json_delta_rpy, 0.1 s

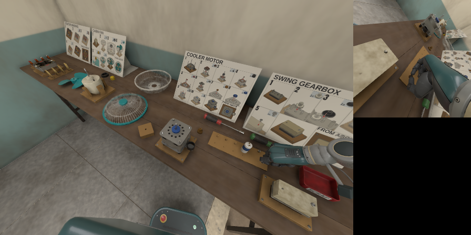R 390 -327 41, 14 1 -99, 9 100 2, 1, tips 17 34 107, 19 55 108, 6 44 63, -10 42 56, -22 42 51. Base. Camera 128 10 563, 63 14 -76, 20 -98 0

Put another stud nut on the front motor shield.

{"arm": {"position": {"x": 1.7, "y": 10.4, "z": 18.2}, "rotation": {"roll": -0.2, "pitch": -1.1, "yaw": -0.8}, "grip": 0.00}}
